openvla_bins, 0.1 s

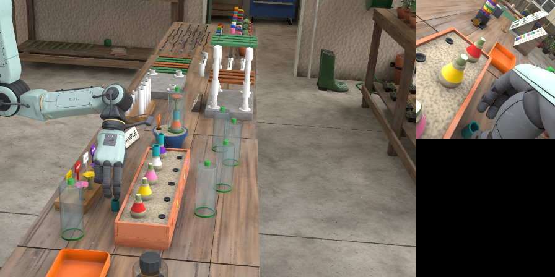R -261 143 1628, -6 94 33, -6 32 -94, 30, tips 19 32 149, 31 81 150, 8 81 150, -14 48 80. Base. Camera 817, 5 -93 -37

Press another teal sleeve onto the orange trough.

128 128 128 128 128 128 67 128 128 128 128 128 128 128 128 128 128 128 128 128 128 128
